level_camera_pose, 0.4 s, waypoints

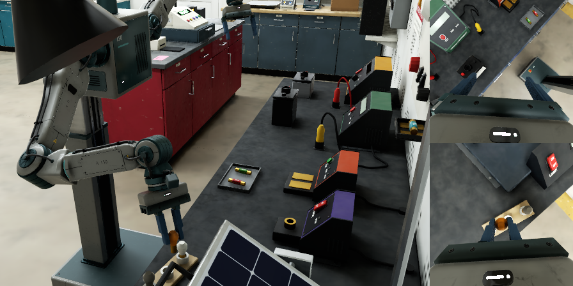R -101 630 830, 20 93 -32, -84 -1 -55, 26. L 111 347 1831, 20 90 -38, -95 8 -31, 110. Camera 1611, 0 42 91, 100 0 0
R475658458520593468416499445026 L528587708520590462405508469110

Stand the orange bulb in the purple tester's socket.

R514654478521593468419499442021 L528587708520590461405508469110
